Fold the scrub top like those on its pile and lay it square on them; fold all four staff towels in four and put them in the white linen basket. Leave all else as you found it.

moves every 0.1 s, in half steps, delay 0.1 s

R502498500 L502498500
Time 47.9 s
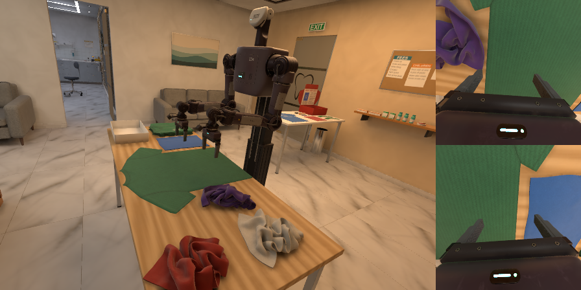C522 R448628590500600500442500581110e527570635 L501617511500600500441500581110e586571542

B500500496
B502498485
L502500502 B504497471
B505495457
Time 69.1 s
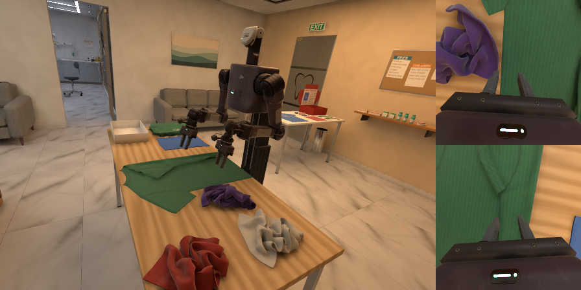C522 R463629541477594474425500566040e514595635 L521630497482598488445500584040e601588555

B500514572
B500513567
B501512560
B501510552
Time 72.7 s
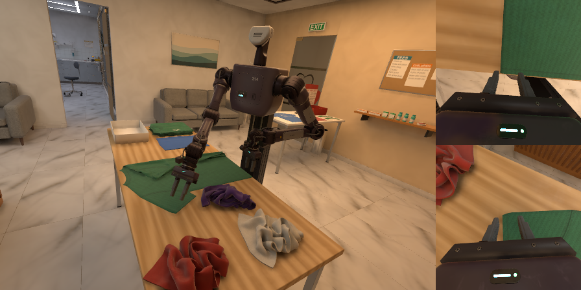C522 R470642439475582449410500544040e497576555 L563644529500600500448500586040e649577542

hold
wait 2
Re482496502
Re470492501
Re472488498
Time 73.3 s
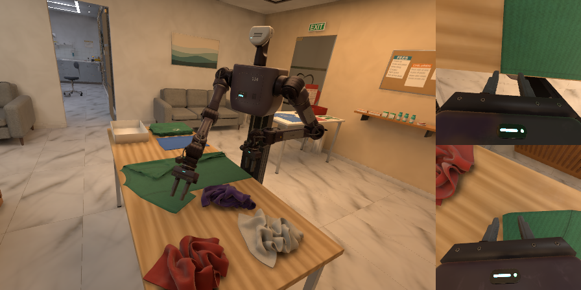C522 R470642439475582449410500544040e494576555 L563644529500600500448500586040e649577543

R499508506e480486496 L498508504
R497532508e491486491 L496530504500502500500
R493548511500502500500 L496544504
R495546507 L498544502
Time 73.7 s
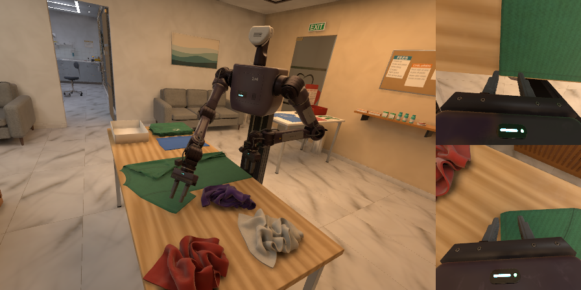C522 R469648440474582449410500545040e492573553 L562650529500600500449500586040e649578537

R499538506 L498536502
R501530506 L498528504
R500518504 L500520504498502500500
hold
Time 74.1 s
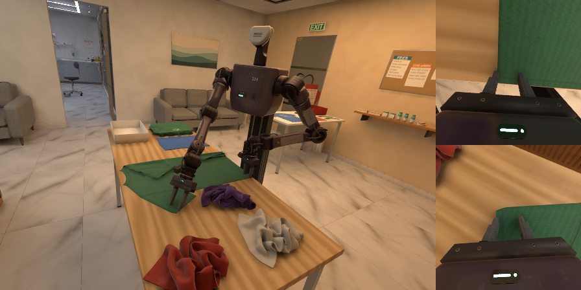C522 R468655440474582449411500545040e495570549 L562656529500600500450500586040e648579530

R501504506 L500506504500500500500
hold
hold
hold
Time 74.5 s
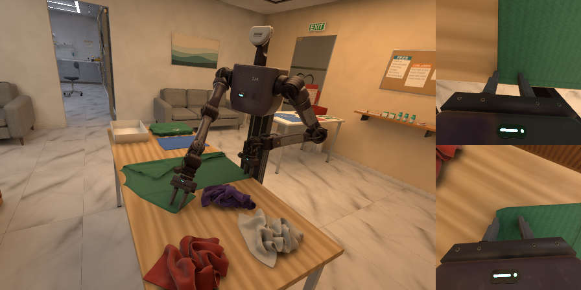C522 R468655440474582448411500545040e495569548 L562656529500600500450500586040e648579531

R501504506500500500490 L502506504500500500490
R501504506500500500490 L502506504500500500490
R501504506502500500490 L502506502500500498490
hold
hold
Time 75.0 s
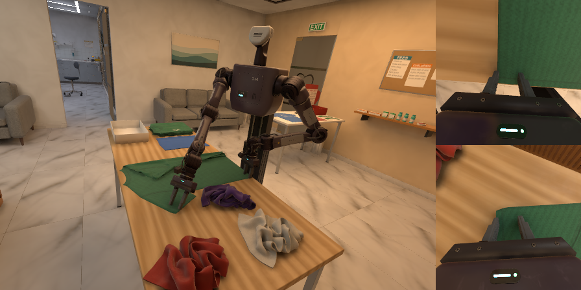C522 R468655440474582448411500545030e495569548 L562656530499600501450499586035e648579532

hold
R499504508500500500493 L502506502498500498493
R495504509 L501506506
R493504511502500500490 L499506508500500498490
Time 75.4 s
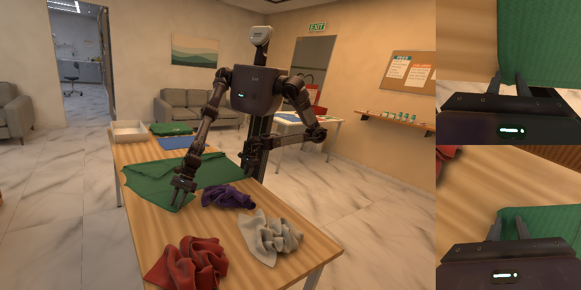C522 R468655440474581448411500545030e495570549 L562656530500600500450500586030e648579530

R489504511502500500490 L497506510500500500490
R489504513502500500490 L495506512500500500490
R489504513502502500490 L497506510498500498490
R493504511502500500494 L497506510500500498491
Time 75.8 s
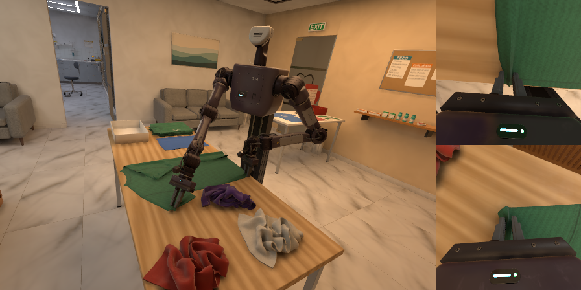C522 R466655441474582448411500545010e494571550 L561656532499600501449499586011e647580529

R491504511500500500495 L499506508500500500495
R491504511 L497506508500500500500
R491504511 L497506508
L499506508
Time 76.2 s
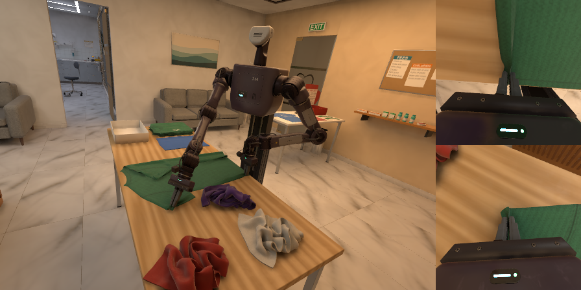C522 R465655442474581448411500545004e493572551 L560656533500600500450500586004e646580528

R495504509
L501506506500500500490
hold
hold
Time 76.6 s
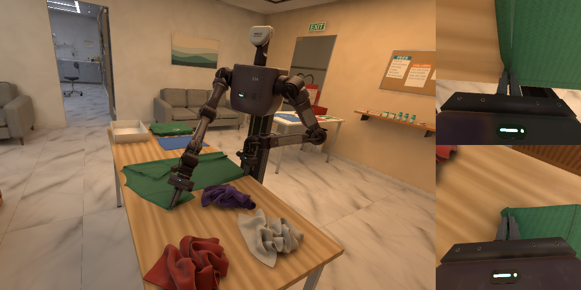C522 R465655442474581448411500545004e493572552 L560656533500600500449500586004e646580527

R495470512502508500500 L499492506
R492436521502516500500 L497478510
R490418525500518500500 L495470512
R487422531500518500500 L495470514
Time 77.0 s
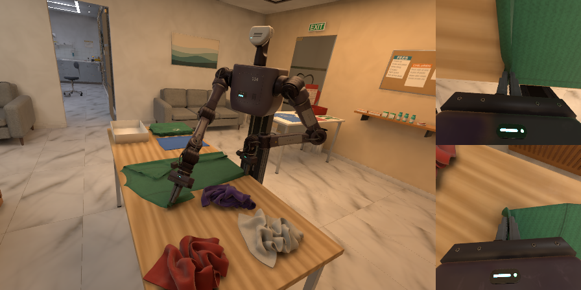C522 R464646444470582451414500551004e489578560 L559653534500600500449500586004e647580529

R483426536500518500500 L493472515
R478432542500518500500 L491474517
R470438549500518500500e475512538 L490478519
R465444557500518500500 L488480521
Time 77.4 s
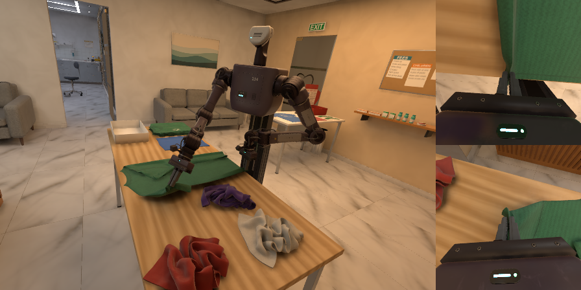C522 R460632451465582454421500561004e487581566 L558648537500600500449500586004e646580530

R461448564498516496500 L488482525496502496500
R462454568495516494500 L488484525493500495500
R460462570493518495500 L488486523491500495500
R458470572493518495500 L486488525492500497500e465520489
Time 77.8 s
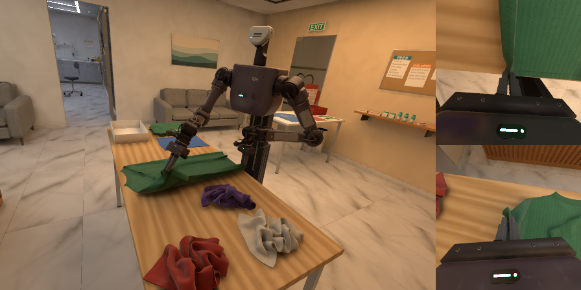C522 R452621464461582458429503571004e483585577 L555644541502600497450503586004e642583527

R457480576491518493500 L486492527491500495500e461522493
R457488576491518493500 L486496527491500495500e459520496
R457492576491518495500 L486498525491500495500e457520496
R457496576491518495500 L488498525491500495500e458518500
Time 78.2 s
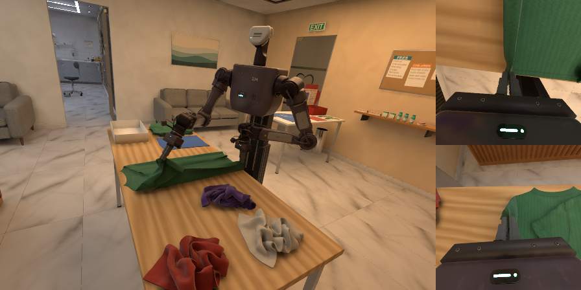C522 R442616482460581458441512580004e486590593 L552642547506599490450512586004e631589524

R458504574491518495500 L488500523489500493500
R460512570490518495500 L488504523489500493500
R462522568490518495500 L490508521491500495500
R465530563490518495500 L492510521491500495500
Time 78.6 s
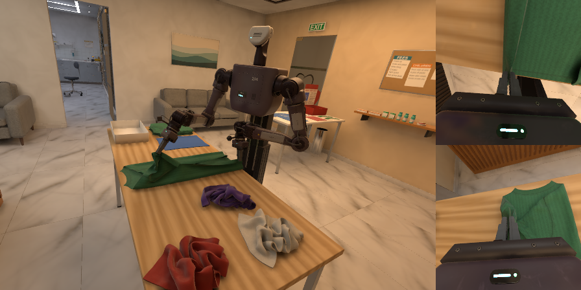C522 R433617496458580458452519585004e492593601 L549642551510598483451520585004e624591524

R469538557490518495500 L494512519490500495500
R471544553490518497500 L493514515490500495500
R474548546490518497500 L493516513491500495500
R479550540490518497500 L495516510491500495500
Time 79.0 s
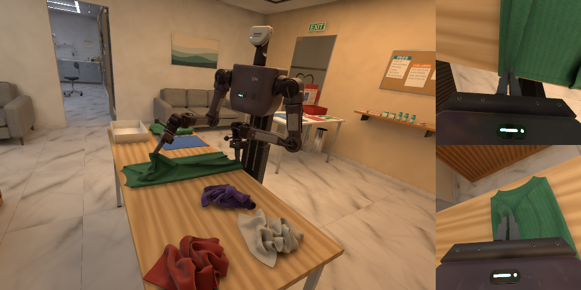C522 R425627510455578457466529589004e501595609 L547645556514596475452529583004e615594525

R485548531492516497500e512500517 L497516510491500495500
R490544523492514499500 L499514506491500495500
R493544517492512499500 L500514504492500497500
R497548512492512499500 L500516502492500497500
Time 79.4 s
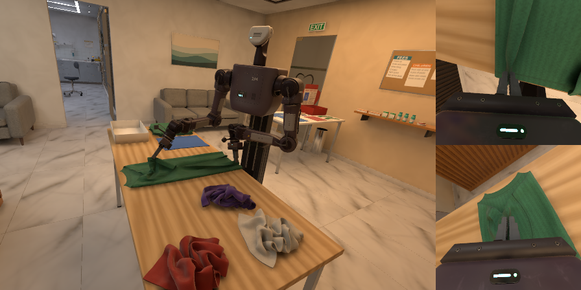C522 R421637517451576457477536590004e504595612 L546649557518593469453536581004e609595526

R499554508492514499500 L502518502491500495500
R500556504492516499500 L502520500491500495500
R502534502494510499500
R502510502 L504504500
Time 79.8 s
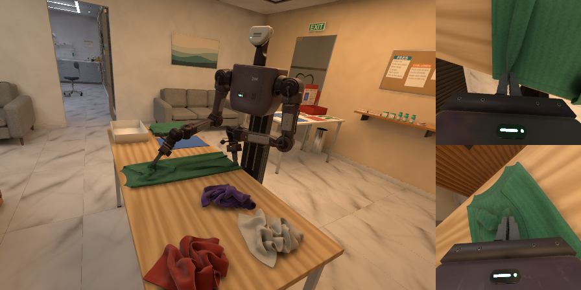C522 R421649518448574458487542590004e506595611 L545653558521591463454542578004e606595526

hold
hold
hold
hold
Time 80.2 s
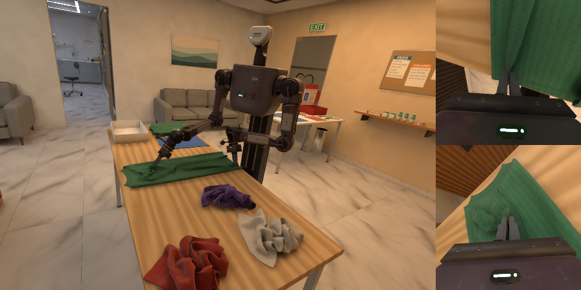C522 R421650518448574458487542590004e506595611 L546653558521591464454542578004e606595526

R504496498
hold
R504498498 L504500500
hold
R502498500
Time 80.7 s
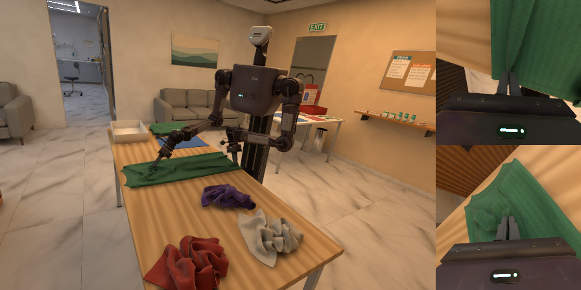C522 R421650518448574458487542590004e506595611 L546653558521591464454542578004e606595526

hold
R501498506
R499498514
R498498518
R498496520
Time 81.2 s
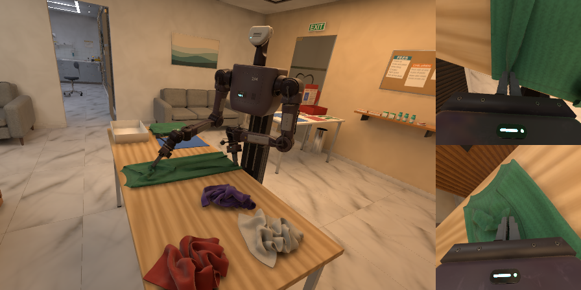C522 R421650520448574458487542590004e506595611 L546653558521591464454542578004e606595526

R498498520
R498500520
R497498516
hold
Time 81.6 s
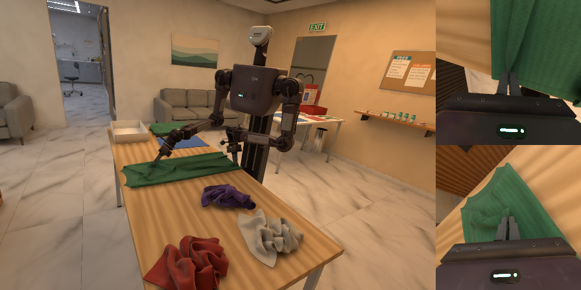C522 R419650524448574458487542590004e507595614 L546653558521591464454542578004e606595526

hold
R504498500
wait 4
R504500502
hold
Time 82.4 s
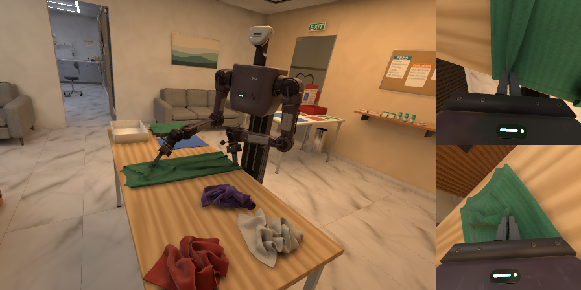C522 R419649524448574458487542590004e508595614 L546653558521591464454542578004e606595526

hold
hold
hold
R502498500500500500516 L502500500500500500516
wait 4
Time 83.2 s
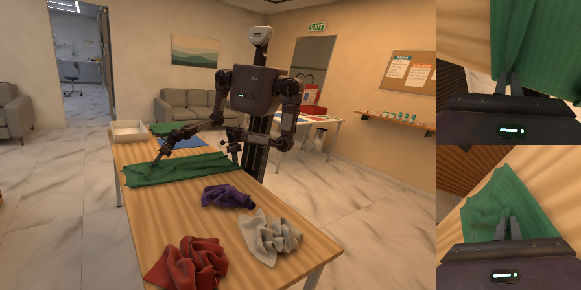C522 R420650525448574458487542590020e508595615 L546653558521591464454542578020e606595526

L502500500
hold
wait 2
R502496500 L502498500
R501494506 L500496504502500502500
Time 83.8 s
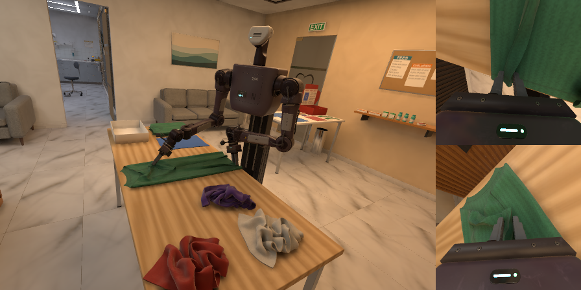C522 R420650524448574458487542590020e508595615 L546653557521591464454542578020e606595526

R501494512 L497496508509500505500
R500496524 L493498515513500507500
R497496534 L488498523513500509500
R495494539 L486496523513500509500
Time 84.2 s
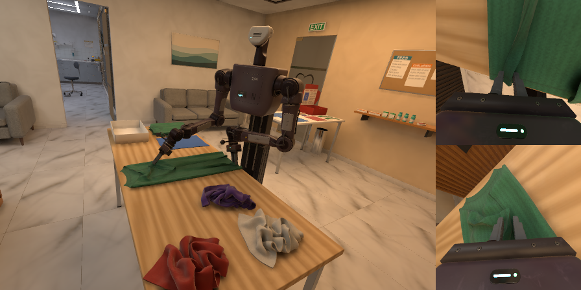C522 R419649527448574458487542590020e509594616 L545653559519593469453537580020e607595526

R495494539 L488494519513500507500
R493488533504496502530 L489490507513500511530
R495480529514488505500 L487482491514502517500
R494468523521484506500 L482470476514502521500
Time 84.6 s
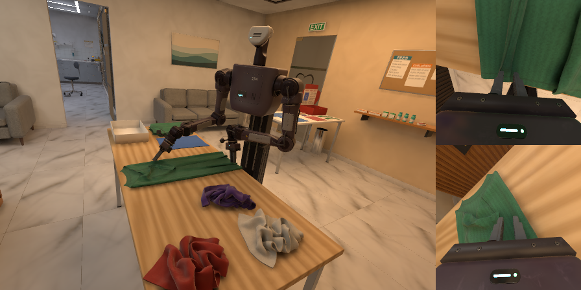C522 R417647536449575458485540590020e509593622 L541651563510597479451523584020e610595525

R494456523523482506500 L473458462514502523500
R494444523523482506500e472492519 L466446453514502523500
R494436521523482506500e475494510 L461436443514502523500
R495448514516486505500e482498500 L470446453510500517500
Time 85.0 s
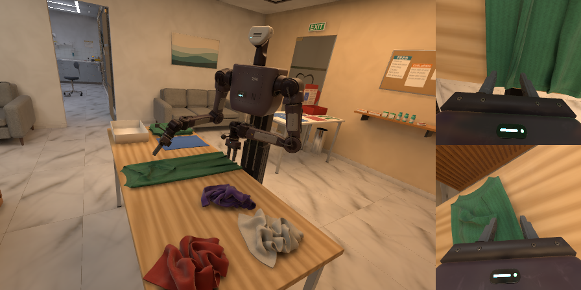C522 R416637541450579465470523593050e504592626 L534641554494599490450505586050e619593523

R499472508508494501500e492500497 L488474475
L497496494500500502500
L502500500
hold
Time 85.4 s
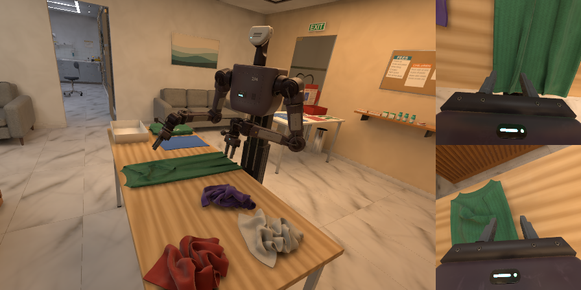C522 R415632542451581467466517592050e503591626 L531636549488599493450500586050e621593525

hold
hold
hold
L502500502
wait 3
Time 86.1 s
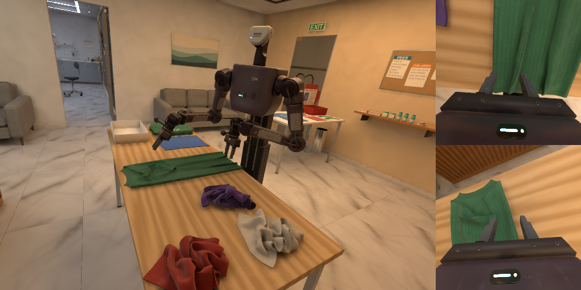C522 R415632542451581467466517592050e503591626 L531636549488599493450500586050e621593525

R504498498
R505498493500498500500 B501499498
R509498491 B501499495
R511498487500498500500 B502498493
R515498483500496500500 B502497491
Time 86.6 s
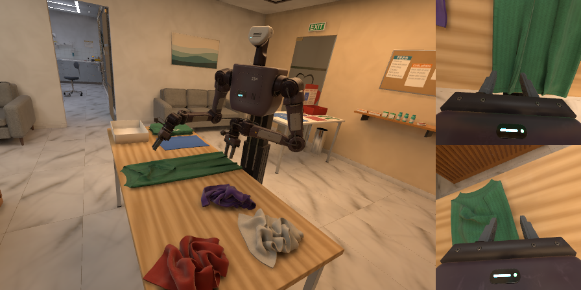C522 R415632542451581467466517592050e503592626 L530636549488599493450500587050e619593524

R516498476500494500500 B503497489
R518498474500494500500 B504497487
R523498470500494500500 B504496485
R527498465500494502500 B505495483
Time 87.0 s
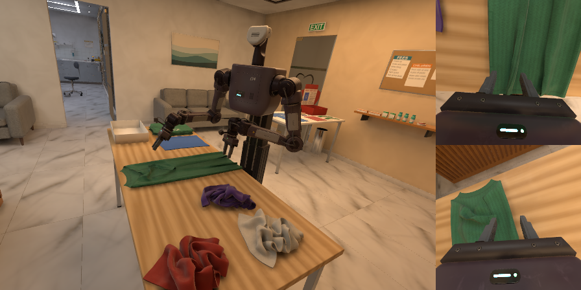C522 R415632542452581467466517592050e502592627 L527636550488599494453500588050e616593522

R527498463498494502500 B505495482
R529498461498492500500 B505495481
R530498459500490500500 B505494479
R534498457500490500500 B506494478
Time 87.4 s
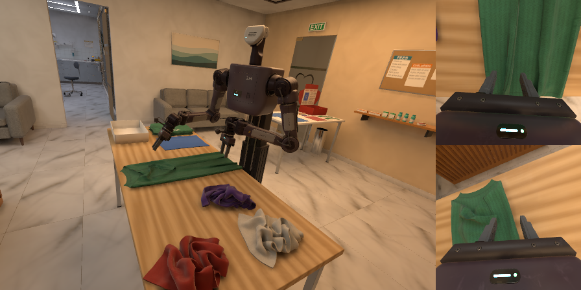C522 R415632542451580466466518592050e499592630 L522636552487599494459500591050e608593519

R534498455500492500500 B507494478
R534498453500492500500 B507493477
R534498453500490500500 B506493477
R534500455500490500500 B506493477
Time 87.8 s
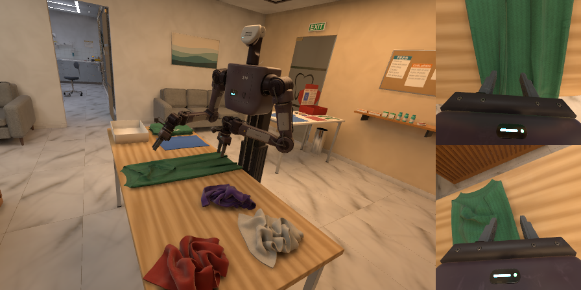C522 R415632541451581467466517592050e497592632 L517636555487599495464500593050e602593516

R534498455500490500500 B506494477
R534498455500490500500 B507494477
R534498455500490500500 B506494477
R532498455500492500500 B506494478
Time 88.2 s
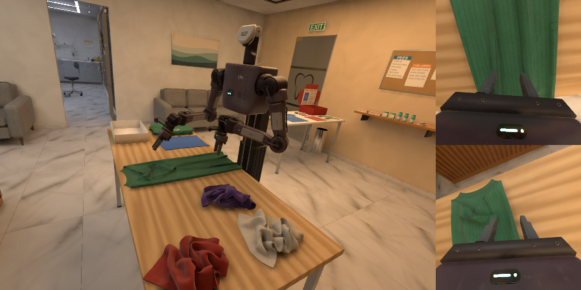C522 R416632542451581467466517592050e494592634 L511636558487599496471500596050e593593514

R530498459500492500500 B506494479
R529496463498492500500 B506494481
R527498465498492500500e485498491 B505495482
R523498468500494500500e483498491 B504496484
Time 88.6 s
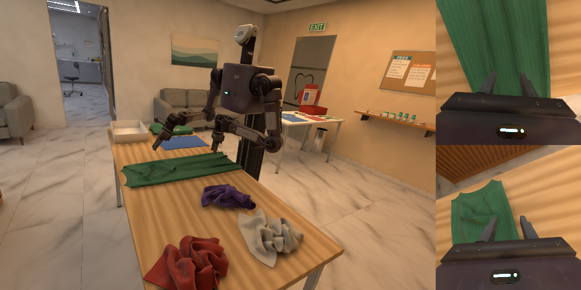C522 R415632542451581467466518592050e490592637 L506636562487599497478500598050e583593512

R521498470500494500500 B504496486
R522498472500494500500 B503496487
R516498478 B503497489
R513498485500496500500 B502498491
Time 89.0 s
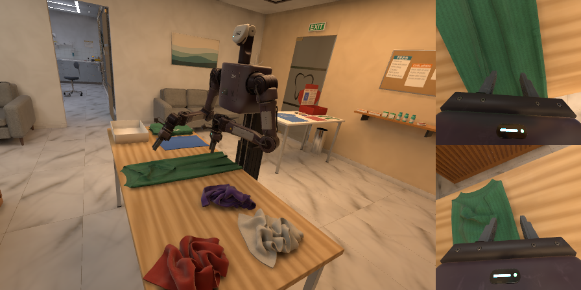C522 R415632542451581467466517592050e488592638 L503636564486599498482500598050e578593511

R511498489 B502498494
R507498491 B501499496
hold
hold
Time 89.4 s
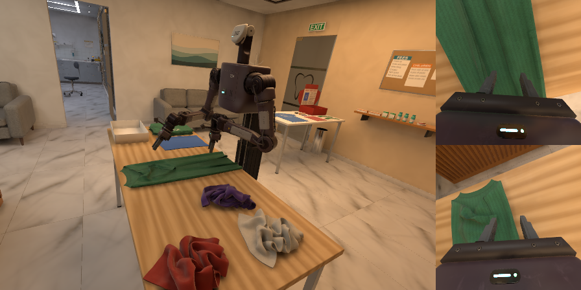C522 R415632542451581467466518592050e488592638 L501636565486599498484500599050e577593511

R504498500
hold
hold
R493496495504498498505 L476496474500496500505
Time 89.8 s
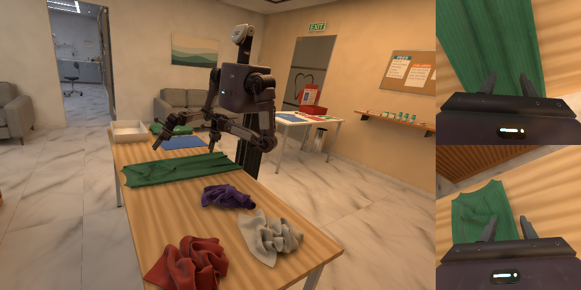C522 R416632542451581467466518592050e488592638 L501636565486599498484500599050e577593511

R487492487506496495500 L451490448500494500500
R482490483507496493500 L442488437500494500500
R485492485507496493500 L442490437500492502500
R485492487507496493500 L444490437498492502500
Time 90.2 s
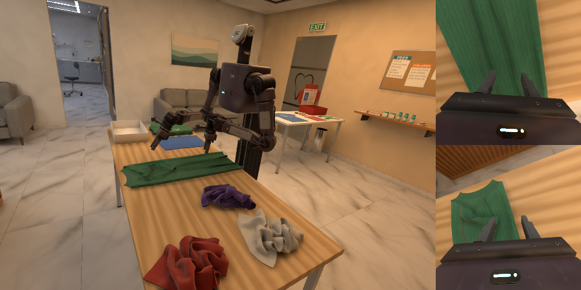C522 R413631540455584469465515592055e487593632 L493634556487599498480500598055e577593517

R485492487507496493500 L444488437498494500500
R485490487505496493500 L442488439500494500500
R483490487505496493500 L442490439500492502500
R485492485507496493500 L442488437498492502500
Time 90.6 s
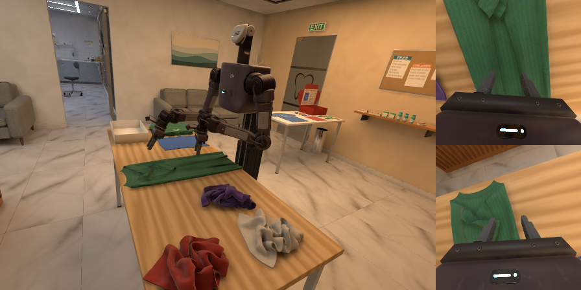C522 R408629536461588472462512592055e485593621 L478632541487599497474499597055e570595526

R485490485507496493500 L442486437498492502500
R485490485507496493500 L442488439498492500500
R485490487507496493500 L442488439500492500500
R483490487507496493500 L442488439500492502500
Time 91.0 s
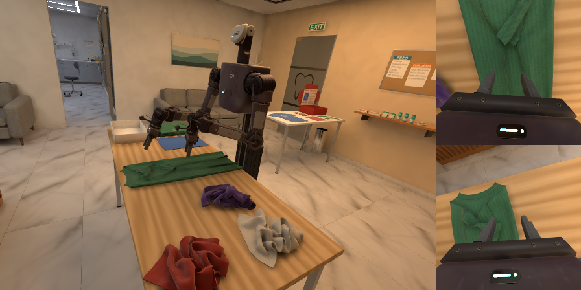C522 R404628533466591476460509591055e481591612 L465630527487599496469500595055e557596528

R485492487507496493500 L444488439498494502500
R485492485505496493500 L444488437498494502500
R485490485505496493500 L442488437500492500500
R485490487508496495500 L442488439500492500500
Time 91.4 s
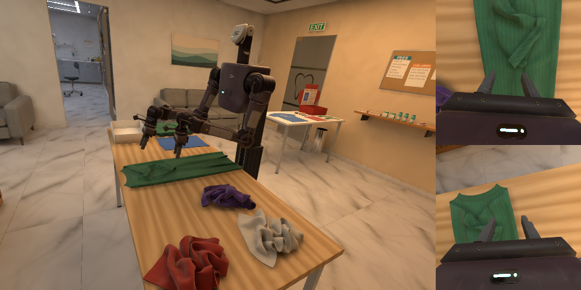C522 R400626530472594480458507590055e477588605 L452628513486599495464500593055e544594525

R485490487508496495500 L442488439498492502500
R485490487507496493500 L444488437498492502500
R485490487507496493500 L444488437498492502500
R485490485505496493500 L444488439500494502500
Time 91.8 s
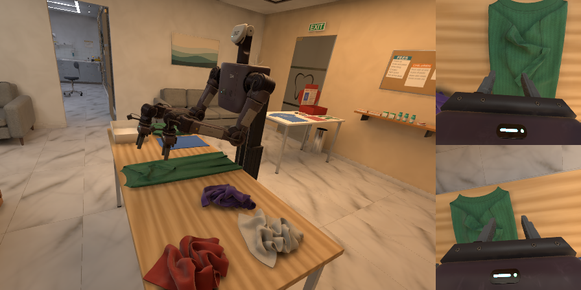C522 R396624527477596485455504589055e471584598 L439625499487599494458500591055e531589518

R485490485505496493500 L444488439500494500500
R485490487507494493500 L444486439498492500500
R485490487507494493500 L442486437498492502500
R485490487507496493500 L444488439500492502500
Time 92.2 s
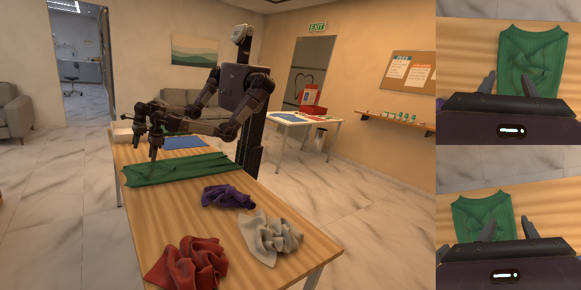C522 R393623524482598488452502588055e467579593 L427624487487599493454500589055e521583512

R487490487506496495500 L449488442500494502500
R493494493504498498500 L471492464498496502500
R500496500 L493494491
hold
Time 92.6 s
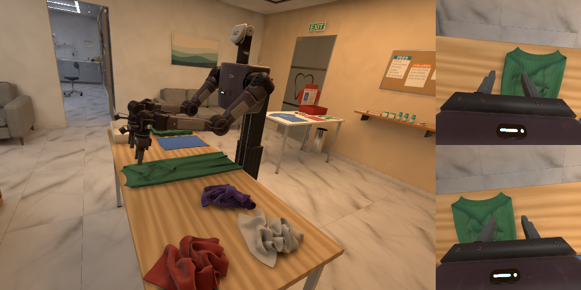C522 R389622521486599493450500587055e462573589 L416622475487599492450500586055e511573505

hold
hold
L502500500
R500500500 L500500500
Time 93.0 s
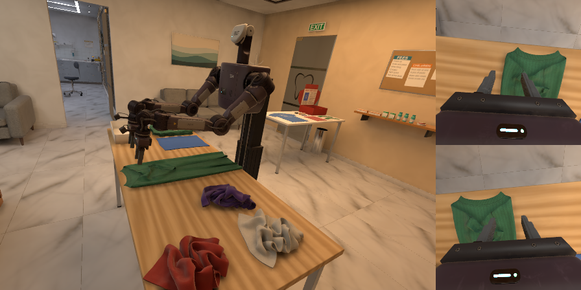C522 R390622521486599492450500587055e462573589 L417622476486599492450500586055e511573505

R500500502 L500500500
hold
hold
hold
